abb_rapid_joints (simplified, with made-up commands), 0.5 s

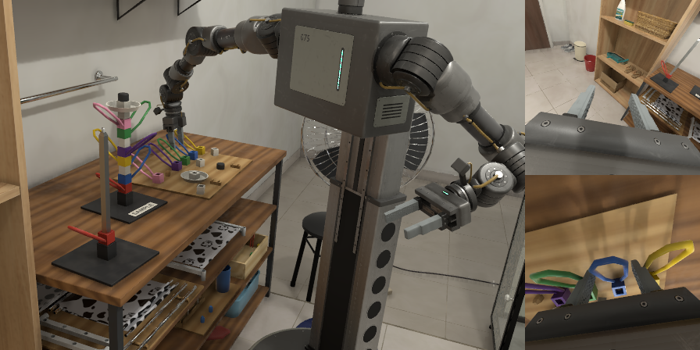R joints 46 83 -135 47 -7 45 -37, 102 -825 59, -8 11 -99, -80 -60 0, 64. L joints -54 15 61 143 -50 7 -129, 256 417 284, 91 -26 -33, -28 -96 0, 60. Torso joints 829. Base. Camera 1026 981 703, -57 -75 -35, -81 58 8
T_ROB_R: MoveAbsJ [45.9,82.6,-135.1,46.7,-7.4,44.8,-36.5], v10, fine, tool0;
T_ROB_R: g_MoveTo 63.9;
T_ROB_L: MoveAbsJ [-53.6,15.5,61.5,142.7,-49.8,7.0,-128.6], v10, fine, tool0;
T_ROB_L: g_MoveTo 60.0;
Set_torso [828.6];
Set_base [0.0,0.0,0.0];

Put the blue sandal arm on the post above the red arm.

T_ROB_R: MoveAbsJ [45.7,82.6,-134.9,46.6,-7.2,44.8,-36.4], v10, fine, tool0;
T_ROB_R: g_MoveTo 21.5;
